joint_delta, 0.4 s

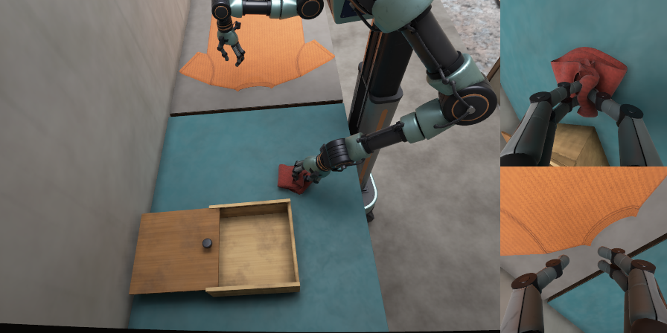R joints 1 3 100 3 -101 -143, 423 -251 152, 0 0 -100, -80 60 0, 42, tips 0 -30 146, 12 29 147, -12 29 147. L joints -48 26 105 41 -30 -37, 222 297 54, 43 -24 -87, -76 43 -50, 4, tips 0 14 145, 12 -8 146, -12 -7 147. Torso joints 923. Base. Camera 314 830 1013, 7 -53 -85, -99 7 -13

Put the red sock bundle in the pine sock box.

R500500500500500500499t500500500i500500500m500499500 L495510524460469551538t500517501i500479501m500478500 B500500500
